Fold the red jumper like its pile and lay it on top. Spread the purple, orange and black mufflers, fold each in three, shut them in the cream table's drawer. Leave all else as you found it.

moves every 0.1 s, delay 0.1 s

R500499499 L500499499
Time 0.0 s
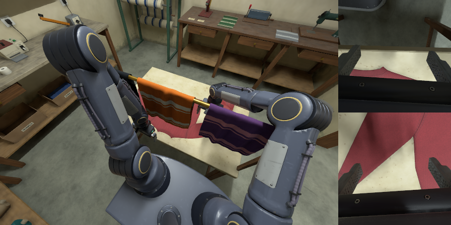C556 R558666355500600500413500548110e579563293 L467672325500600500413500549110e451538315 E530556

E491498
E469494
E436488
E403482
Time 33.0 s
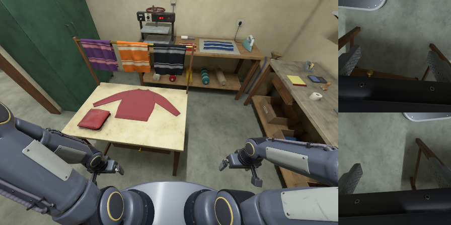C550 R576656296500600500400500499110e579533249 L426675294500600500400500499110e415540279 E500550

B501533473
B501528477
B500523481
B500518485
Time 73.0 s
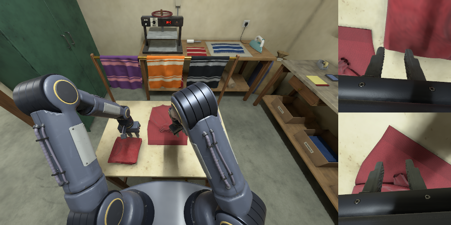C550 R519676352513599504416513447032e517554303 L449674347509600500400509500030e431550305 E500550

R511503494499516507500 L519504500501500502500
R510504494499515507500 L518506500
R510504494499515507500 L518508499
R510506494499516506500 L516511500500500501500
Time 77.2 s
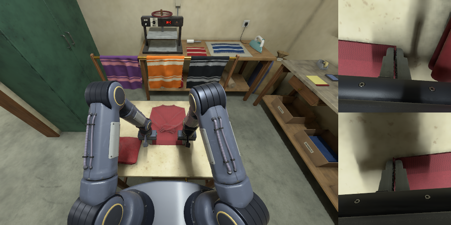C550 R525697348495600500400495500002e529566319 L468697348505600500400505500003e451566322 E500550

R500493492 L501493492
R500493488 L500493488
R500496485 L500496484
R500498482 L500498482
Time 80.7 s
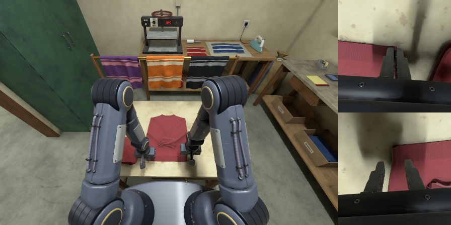C550 R527688327496600504400496500032e533553310 L468697320505600500400505500002e460560317 E500550

R486478537506500497500
R484481536506501497500
R481488534506500497500
R480495532506500497500
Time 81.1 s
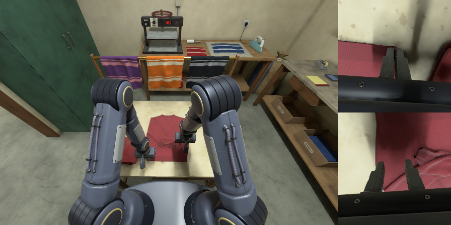C550 R520681342500599512400500500032e525551304 L468697320505600500400505500002e460560317 E500550

R477498531506500498500
R474498531506500498500
R470499529505499497500
R468499528505499497500
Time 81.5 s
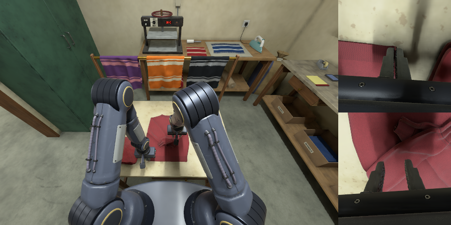C550 R509681356504598520400504500032e512556302 L468697320505600500400505500002e460560317 E500550

R466499528505500497500
R465499528505500498500
R464500527505500498500
R465500527505500497500
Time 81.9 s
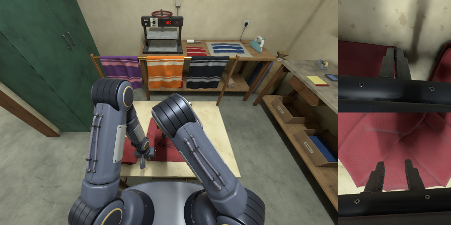C550 R495680366507596526400507500032e503563301 L468697320505600500400505500002e461560317 E500550

R465499527505499497500
R466499527505499498500
R468500528504500498500
R469503529503500499500
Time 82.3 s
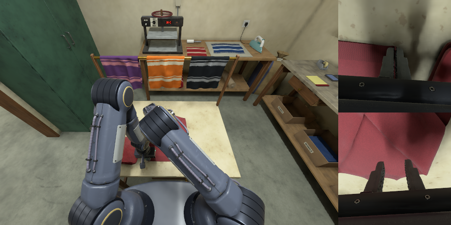C550 R478681380511594532401512500032e492578301 L468697320505600500400505500002e461560317 E500550

R472507529
R473512529e502541522
R477513524501500500500e504541521
R483510518
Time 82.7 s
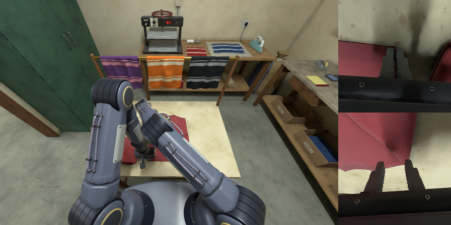C550 R467686391512593533401513501032e491594309 L468697320505600500400505500002e461560317 E500550

R491505510
hold
hold
hold
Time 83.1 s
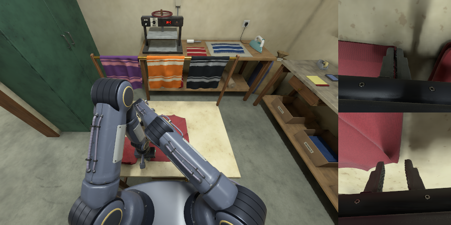C550 R464687394512593534401513501032e492600311 L468697320505600500400505500002e461560317 E500550

hold
hold
hold
R501498499
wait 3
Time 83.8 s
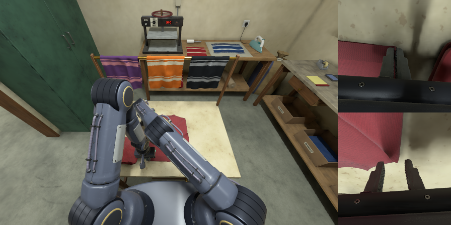C550 R464687394512593534401512501032e492599311 L468697320505600500400505500002e461560317 E500550

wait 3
Le494501502
hold
hold
Le492501502
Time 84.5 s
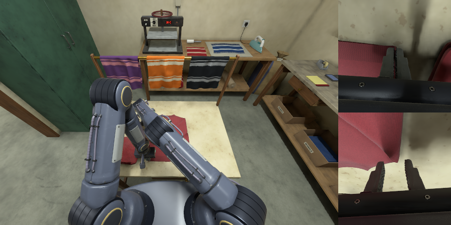C550 R464687394512593534401512501032e492599311 L469697320505600500400505500002e459560317 E500550

hold
Le489502503
hold
Le481504504
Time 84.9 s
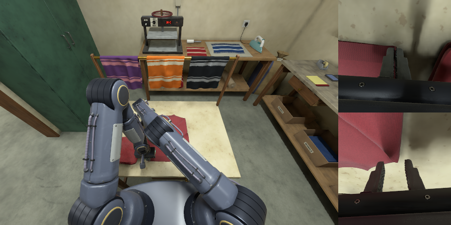C550 R464687394512593534401512501032e492599311 L468697320505600500400505500002e456561318 E500550

Le472506505
L500500499500500500500e464508505
Le460512506
Le456515506
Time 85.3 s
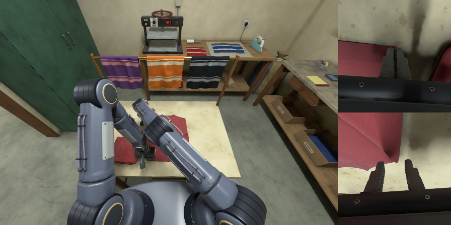C550 R464687394512593534401512501032e492599311 L468697320505600500400505500002e447562319 E500550

Le455518504
L501500499e467516502
Le485508501
hold
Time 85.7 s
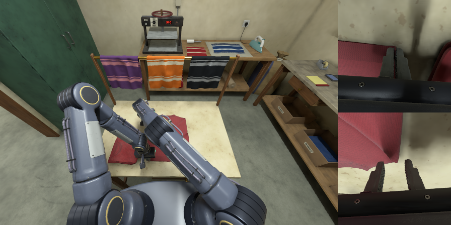C550 R465687394512593534401512501032e492599311 L469697320505600500400505500002e430569320 E500550

hold
hold
R502509499
R503517499
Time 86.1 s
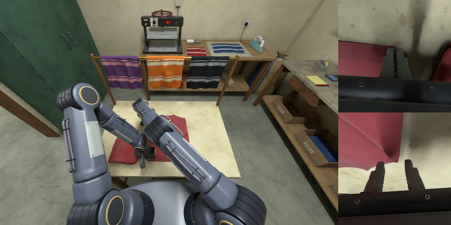C550 R465688394512593534401512500032e492600311 L469697320505600500400505500002e430569321 E500550

R503519499
R501516499
R501512499
R501508499500500500493
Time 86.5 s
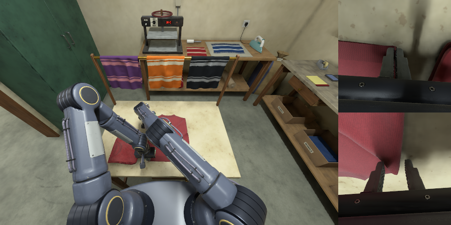C550 R465696394512593534401513501032e492606312 L469697320505600500400505500002e430569321 E500550

R502504499
R503501498500500500487
R504499498
R503499499500499501493
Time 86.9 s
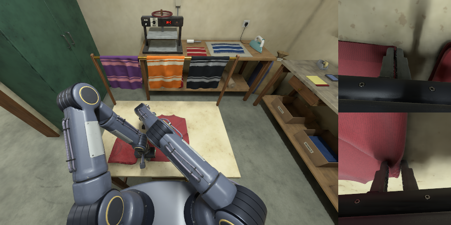C550 R466697394512593534401513501019e492606313 L469697320505600500400505500002e430569321 E500550

R503500499
R504500499500500500494
R505500499500500500494
R506500499
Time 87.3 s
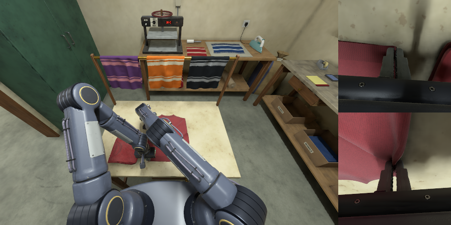C550 R467697394511593534401512500005e493605313 L469697320505600500400505500002e430569321 E500550

R505500499
hold
hold
hold
R502496499500501504500 L501496499500500504500
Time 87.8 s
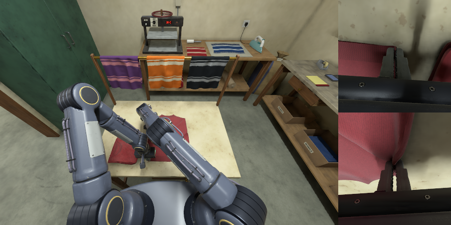C550 R468697394511593534401512500005e493604313 L469697320505600500400505500002e430569321 E500550

R502493499501501509500 L501492499501500509500
R503489499501500511500 L503490499501500511500
R503488499500499511500 L504490499500500510500
R504488500500500511500 L504490499500500510500
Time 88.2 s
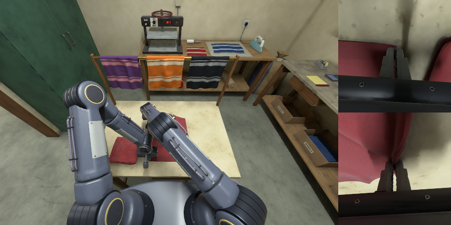C550 R469693394498594534400498500005e497594314 L469693320492600500400492500002e437566321 E500550

R505488500500500512500 L504490499500500511500
R507488499500500512500 L506490499500500511500
R509489499500500511500 L508490499500500510500
R510491499500500511500 L509492499500500510500
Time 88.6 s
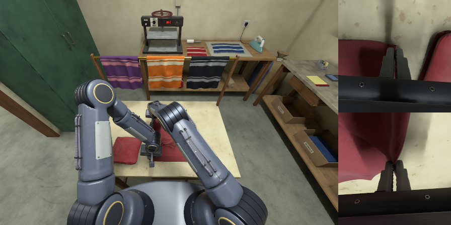C550 R471689394484593534401483500004e504587317 L471690320479598500402479500002e443565321 E500550

R510492500500500511500 L509493499500500511500
R510494500500500511500 L509496499501500511500
R511495499500500511500 L510498499501500510500
R511498499500500512500 L510500499500500510500
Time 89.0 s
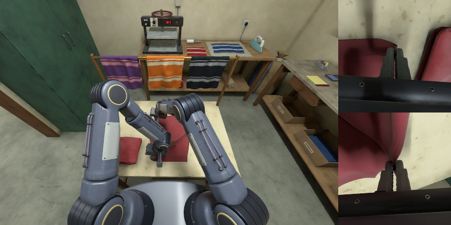C550 R475686394468588534406466500004e521580324 L475688320462593500407462500002e457567322 E500550

R510500499501500512500 L509502499500500510500
R509503500501500511500 L508504499500500511500
R508504499500500511500 L507506499500500511500
R507506499500500511500 L506507500501500510500e524519504
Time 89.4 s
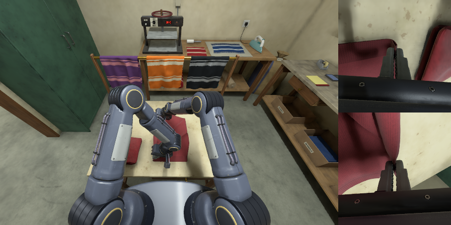C550 R479688394454582534413451500004e539583331 L478689320448586500414448500002e468572323 E500550

R506507499500500512500 L505508499501500510500
R503508499500499512500 L504508499500500510500
R503508499500500511500 L502508499500500510500
R501507499500500511500 L501508499500500510500
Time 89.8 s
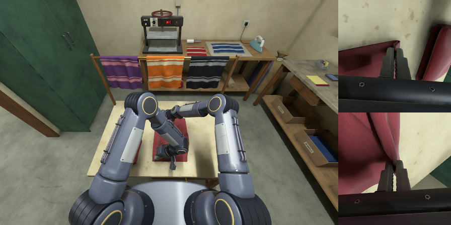C550 R480691394441573534422437500004e556594335 L480693320436577500423436500002e478580324 E500550

R500506499500500511500 L500507499500500510500
R501504500501500507500
L500501499
hold
